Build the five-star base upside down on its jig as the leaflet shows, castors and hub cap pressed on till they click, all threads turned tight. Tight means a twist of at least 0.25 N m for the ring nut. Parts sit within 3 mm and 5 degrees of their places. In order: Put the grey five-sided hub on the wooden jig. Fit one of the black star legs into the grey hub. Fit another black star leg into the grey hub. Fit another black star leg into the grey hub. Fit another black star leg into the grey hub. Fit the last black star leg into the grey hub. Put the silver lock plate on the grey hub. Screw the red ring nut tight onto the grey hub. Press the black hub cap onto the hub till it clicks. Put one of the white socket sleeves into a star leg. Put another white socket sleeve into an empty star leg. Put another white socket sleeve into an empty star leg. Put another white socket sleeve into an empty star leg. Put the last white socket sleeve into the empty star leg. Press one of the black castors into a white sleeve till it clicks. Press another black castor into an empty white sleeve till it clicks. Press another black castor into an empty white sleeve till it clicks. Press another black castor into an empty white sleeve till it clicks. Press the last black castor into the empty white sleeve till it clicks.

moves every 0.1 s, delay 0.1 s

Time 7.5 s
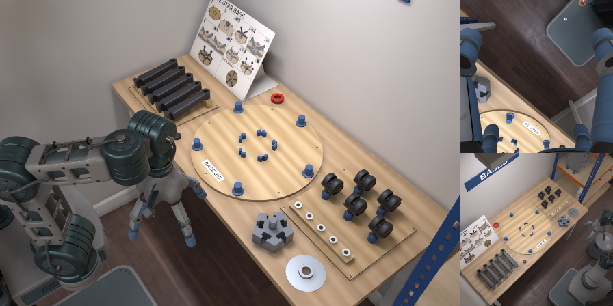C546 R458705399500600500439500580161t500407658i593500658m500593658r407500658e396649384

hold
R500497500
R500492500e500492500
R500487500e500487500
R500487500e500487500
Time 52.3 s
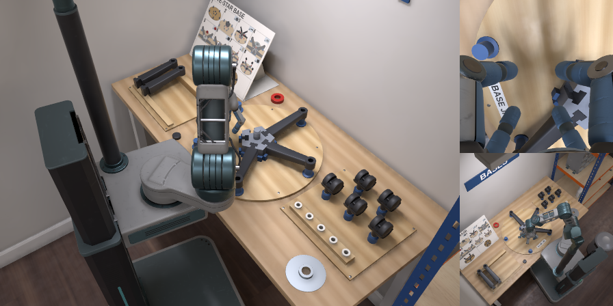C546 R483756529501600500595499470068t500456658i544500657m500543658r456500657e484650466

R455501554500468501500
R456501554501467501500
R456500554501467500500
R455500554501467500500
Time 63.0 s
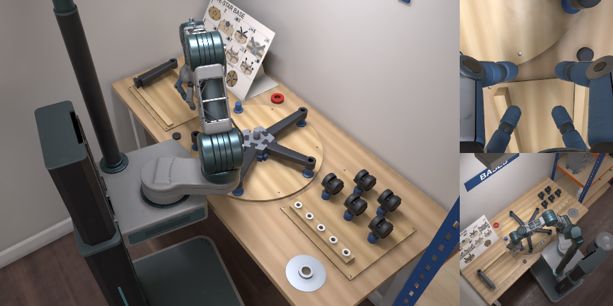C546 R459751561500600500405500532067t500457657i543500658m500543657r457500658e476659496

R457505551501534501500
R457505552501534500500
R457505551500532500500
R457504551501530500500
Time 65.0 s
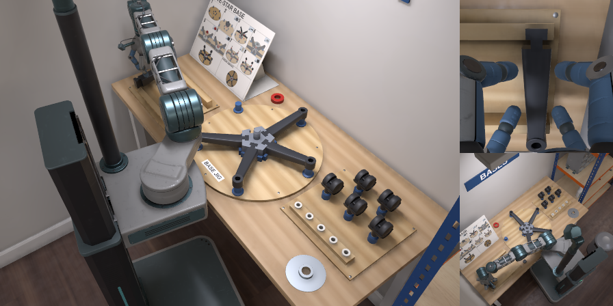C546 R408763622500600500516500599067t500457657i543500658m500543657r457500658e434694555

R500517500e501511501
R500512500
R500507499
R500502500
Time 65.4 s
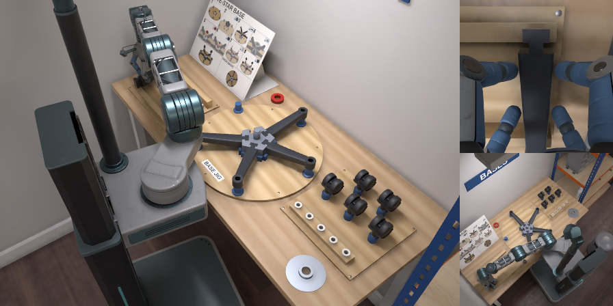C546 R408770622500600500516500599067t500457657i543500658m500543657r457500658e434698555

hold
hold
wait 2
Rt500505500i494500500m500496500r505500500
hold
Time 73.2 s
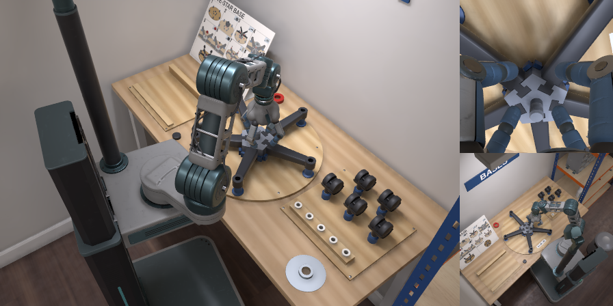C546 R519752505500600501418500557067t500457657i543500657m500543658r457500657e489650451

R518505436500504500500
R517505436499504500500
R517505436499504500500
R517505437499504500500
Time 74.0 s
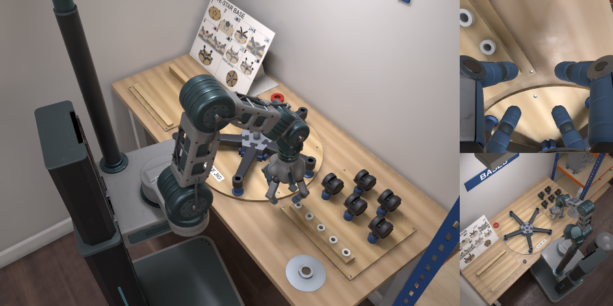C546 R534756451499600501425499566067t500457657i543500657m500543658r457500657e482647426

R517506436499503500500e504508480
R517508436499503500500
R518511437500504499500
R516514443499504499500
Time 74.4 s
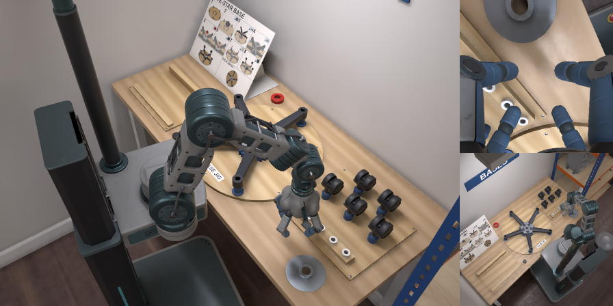C546 R541759424499600501427499569067t500457657i543500657m500543658r457500657e484650418

R512516451499504499500
R509517466499503500500
R506517481
R503512492
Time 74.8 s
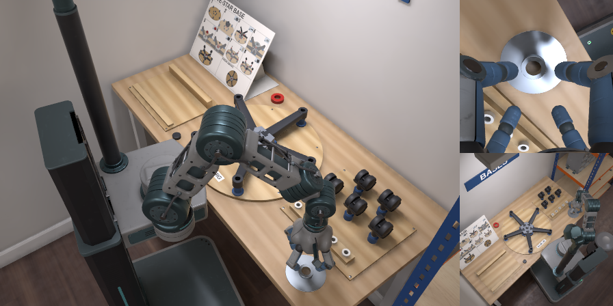C546 R546766403499600501431499573067t500457657i543500657m500543658r457500657e491654410

hold
R500501500500501499500
hold
hold
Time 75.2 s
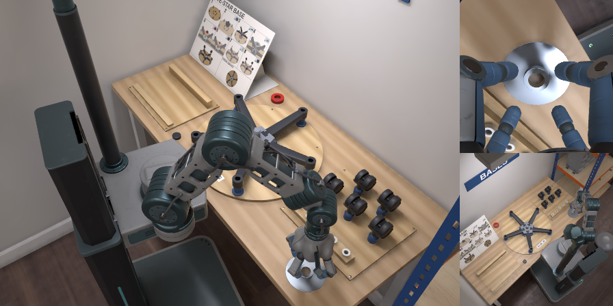C546 R547769401500600500432499573067t500457657i543500657m500543658r457500657e493656409

R500505501t500504500i496500500m500495499r504500500
R500512502
R500517502i496500500
R500519501t500508498i488500497m500487497r512500497
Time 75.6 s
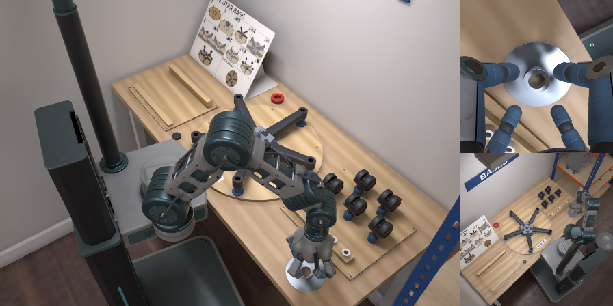C546 R547771402500600500432500573061t500460657i541500657m500540657r460500657e494657409

R499517500t500501500i499500500m500499500r501500500
R499513500t500508498i488500497m500488497r512500497
R500507500t500497501i504500502m500505502r496500502
hold
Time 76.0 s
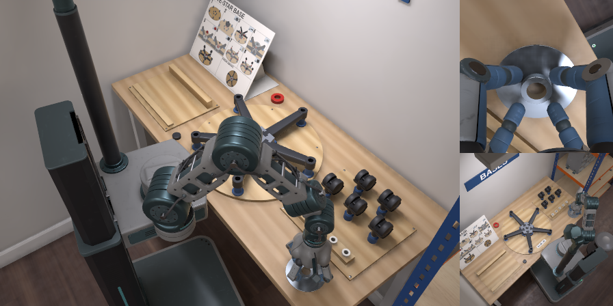C546 R547778402500600501432499573049t500465656i534500656m500533656r466500656e498660408

Ri507500502r493500502
hold
Rt500504500i495500500m500495500r505500500
Ri495500500r505500500
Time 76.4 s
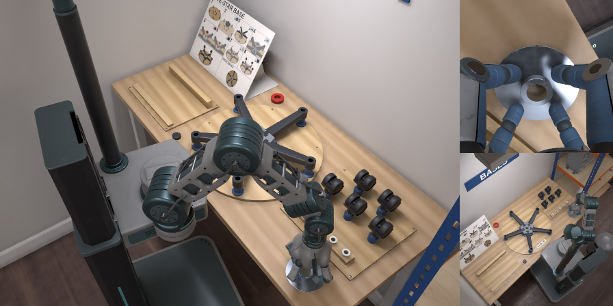C546 R547779402500600500432500573057t500462657i538500657m500538658r462500657e499660408

Rt500505500i495500500m500494500r505500500
Rt500504500i495500500m500495500r505500500
Rt500504500i495500500m500495500r505500500
Rt500504500i495500500m500495500r505500500
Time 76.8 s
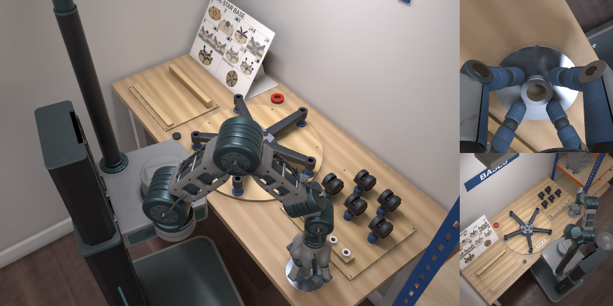C546 R547779402500600500432500573045t500468657i532500657m500531658r468500657e499660408

Rt500504500i495500500m500495500r505500500
Rt500504500i498500500m500500499r502500500
Rt500502500i500500499m500500499r499500500
Rt500512495i480500491m500478490r520500491
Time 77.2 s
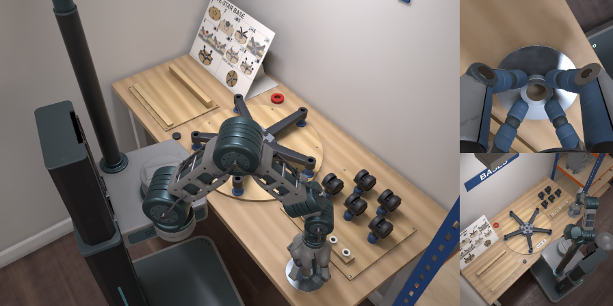C546 R547779402500600500432500573038t500472658i528500658m500529658r471500658e499660408

Rt500523487i462500477m500460477r538500477
Rt500532480i452500465m500451464r548500464
R500500500t500525485i459500471m500458470r540500471
R500494501i461500471
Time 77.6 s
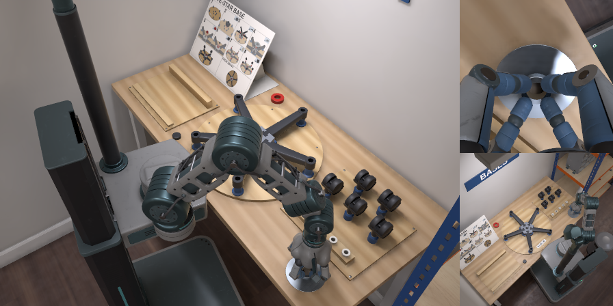C546 R547778402500600500432500573023t500479654i521500655m500521655r480500655e498660408

R498485506t500524485i460500470m500460470r539500471
R494476522t500525484i460500469m500459468r540500469
R490474540i459500469e479485518
R487476555e480486523
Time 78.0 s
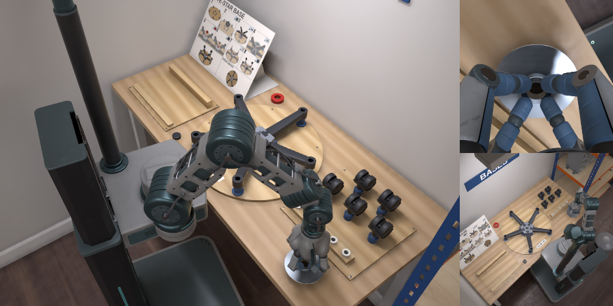C546 R545772408500600500432500573023t500479654i521500655m500520655r480500655e495656411

R484480562e481486524
R483483566e484488524
R483484567
R483485566
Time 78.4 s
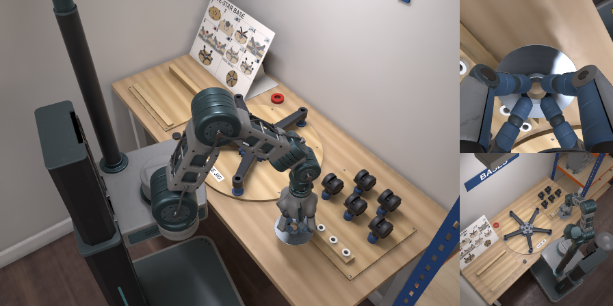C546 R539764434500600500432500573023t500479654i521500655m500520655r480500655e487651421

R483485566
R483485567
R483486567
R483486567
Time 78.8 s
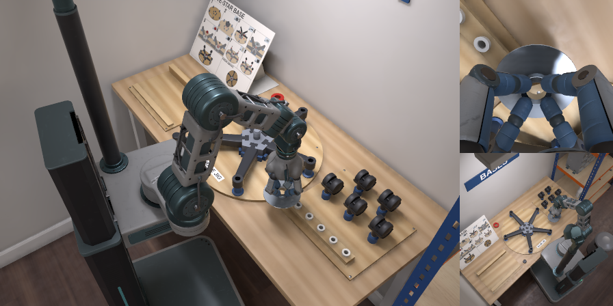C546 R532757462500600500432501573023t500479654i521500655m500520655r480500655e484648430

R483486566
R483486567
R483486567e508506530
R483487567
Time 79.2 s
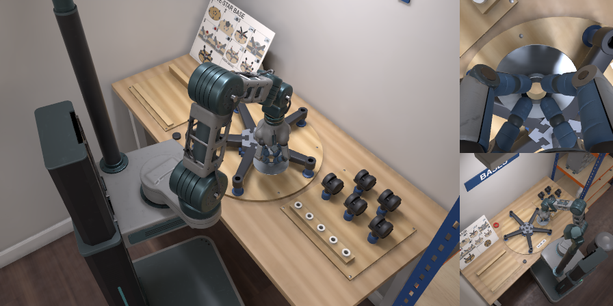C546 R524752491500600500432501573023t500479654i521500655m500520655r480500655e487647440

R483489565
R485494560
R487498551
R490503535
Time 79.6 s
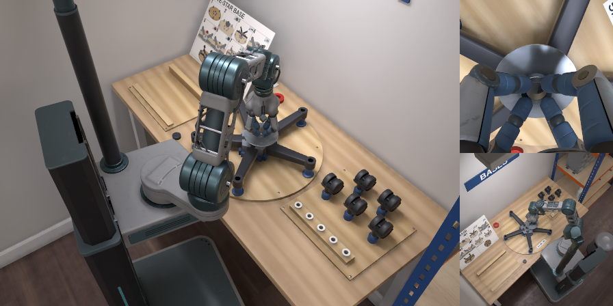C546 R518748517500600499432501573023t500479654i521500655m500520655r480500655e491650456

R495507521
R498505508
hold
R500499499
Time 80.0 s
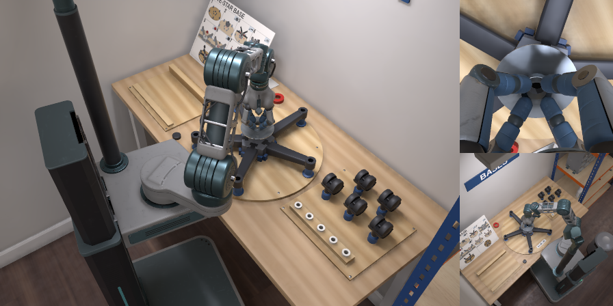C546 R516751525500600500432500573023t500479654i521500655m500520655r480500655e493653464

hold
R500500500
R500503500501500501500
R500507499
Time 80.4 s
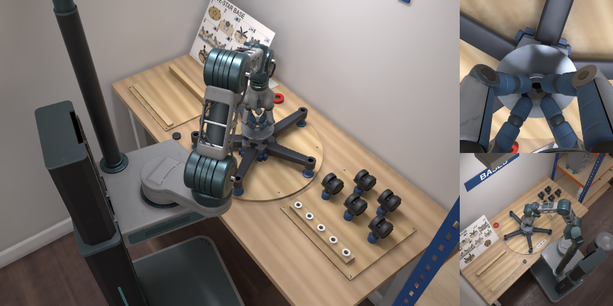C546 R516751525500600500432500573023t500479654i521500655m500520655r480500655e493653464

R501510499501500501500
R500511500
R500514500
R500516500
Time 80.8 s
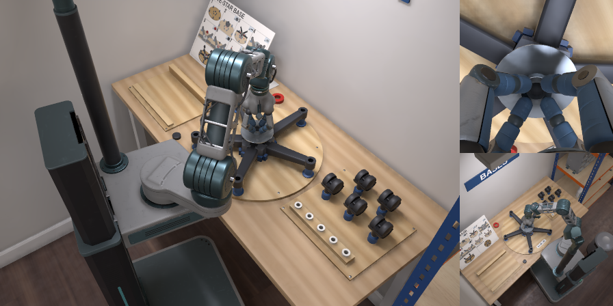C546 R516756525499600501432498573023t500479654i521500655m500520655r480500655e494654465

R500517500
R500514499e501508505
R500508500
hold
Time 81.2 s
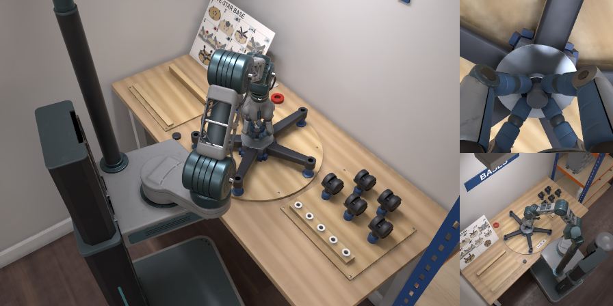C546 R516762525499600501432498573023t500479654i521500655m500520655r480500655e495656468

R500500500
hold
hold
hold
hold
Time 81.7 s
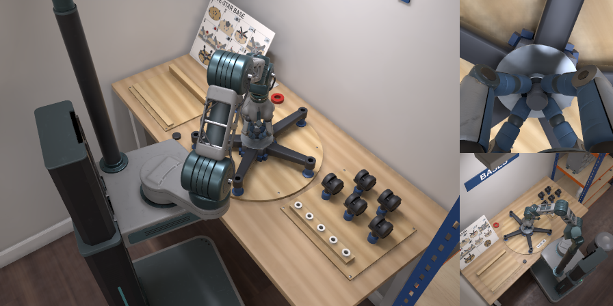C546 R516763525499600501432499573023t500479654i521500655m500520655r480500655e494657468

Ri460500469
Rt500514491i472500481m500472480r527500481
Rt500493500i500500497m500500497r499500497
Rt500477503i522500502m500522502r478500502
R500500499500500500500t500474504i526500503m500527503r473500503
Rt500482503i524500503r477500504
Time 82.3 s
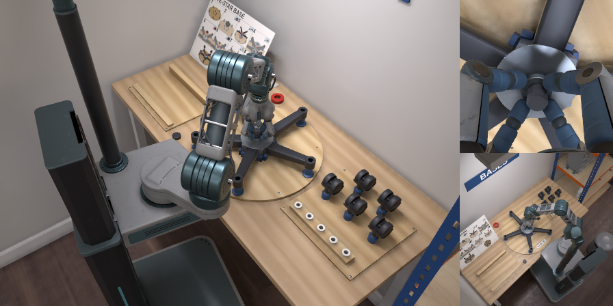C546 R516763525499600501432498573046t500465656i530500655m500530655r470500655e494657468

Rt500494501i510500501m500511501r490500502
Rm500503500
R500499500
R500492501
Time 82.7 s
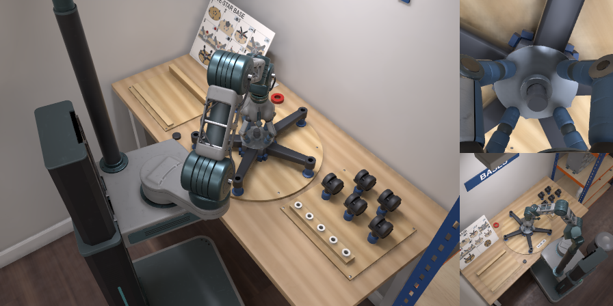C546 R516763525499600501432498573073t500454657i546500657m500546657r454500658e494657468

R500483501499498499500
R501476504499490499500
R504474511499481499500
R510478528500474500500
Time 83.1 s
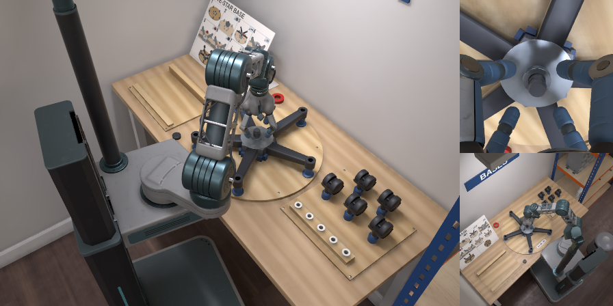C546 R516755526500600500425500566073t500454657i546500657m500546657r454500658e494655467

R515484545500470500500
R519494556500471500500
R520501560500475499500
R520506561500479499500
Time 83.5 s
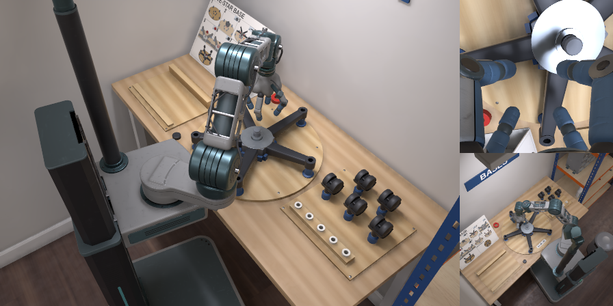C546 R523750545499600500405499531073t500454657i546500657m500546657r454500658e499658478

R520509561500482499500
R520513561500482500500
R520516560501481500500
R520520559501478499500
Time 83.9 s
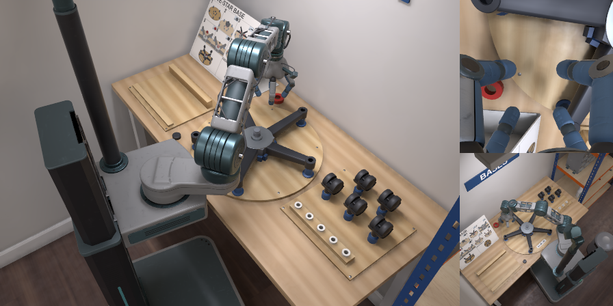C546 R531754570499600499400499503073t500454657i546500657m500546657r454500658e506670502

R519523556501476499500
R515526545501478499500
R511528532502482499500
R507524518502490499500
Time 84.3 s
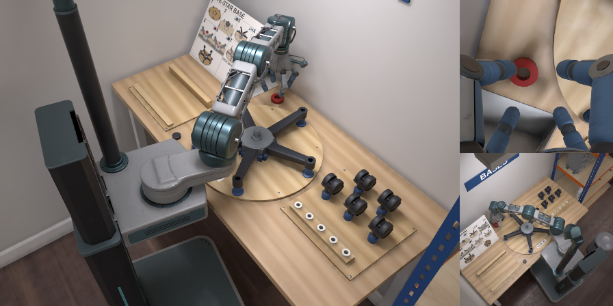C546 R538763591499600499404498470073t500454657i546500657m500546657r454500658e510686525

R504518509501497499500e500517508
R501510503
R500504500
hold
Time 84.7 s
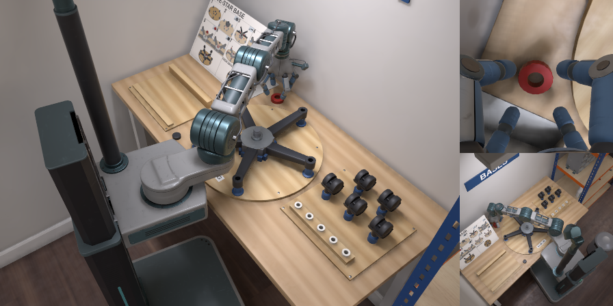C546 R539770595499600500406499465073t500454657i546500657m500546657r454500658e510694530

hold
R501506501
R501512501
R501517500
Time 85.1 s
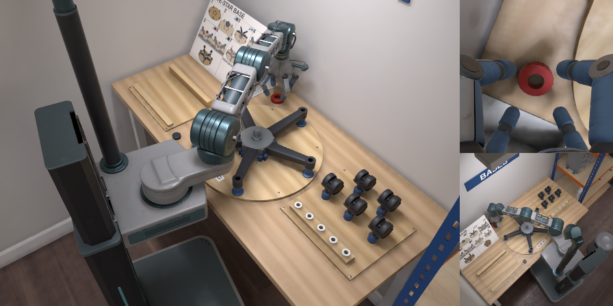C546 R540772595500600500406500465073t500454657i546500657m500546657r454500658e510694530

R500519500
R500517500
R500513500
R500507500
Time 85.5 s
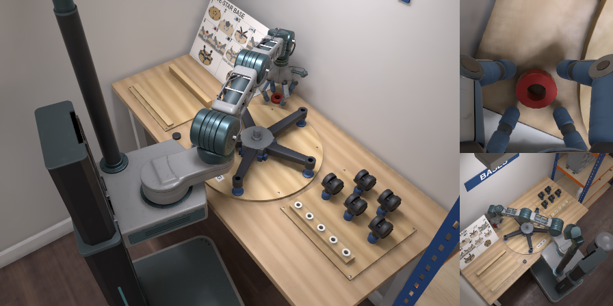C546 R540779595500600500406500465073t500454657i546500657m500546657r454500658e511698531

hold
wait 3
Rt500505500i496500500m500495500r506500500
hold
Rt500505500i496500500m500495500r506500500
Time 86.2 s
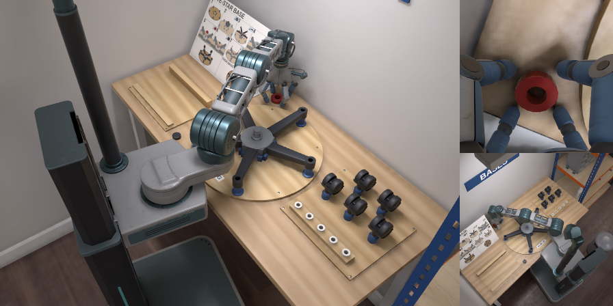C546 R540780595500600500406500465071t500455657i545500657m500545657r455500658e511698531

Rt500505500i496500500m500495500r506500500
Rt500505500i496500500m500495500r506500500
Rt500505500i496500500m500495500r506500500
Rt500505500i496500500m500495500r506500500
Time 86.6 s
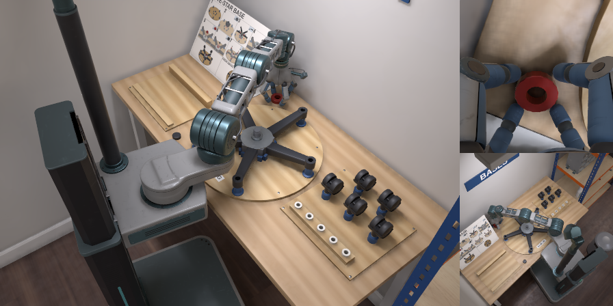C546 R540780595500600500406500465058t500462657i540500657m500538657r463500658e511698531

Rt500505500i496500500m500496500r506500500
Rt500505500i500500501m500496500r501500499
Rt500502499i497500499m500497499r505500498
Rt500507497i487500496m500488496r514500495
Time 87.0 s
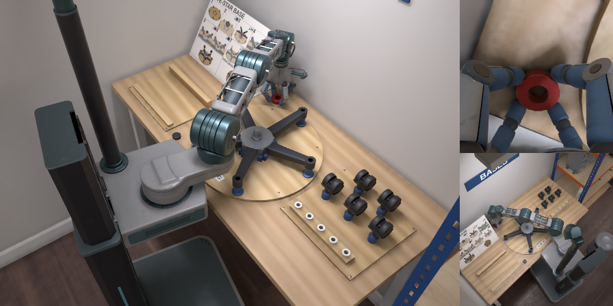C546 R540780595500600500406500465049t500467658i538500658m500535658r467500658e511698531

Rt500513495i478500492m500479492r522500491
R500495499500499500500t500515494i476500491m500477490r524500490
R500487498500497500500i477500491
R497478490500495500500
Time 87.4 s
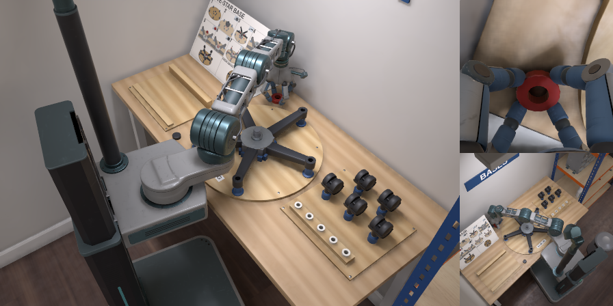C546 R540779595500600500407500464046t500469657i536500657m500533657r469500657e511698531

R492472477500492500500t500513495
R488469462500490500500e498467461
R484470450500490500500
R481473443500492501500
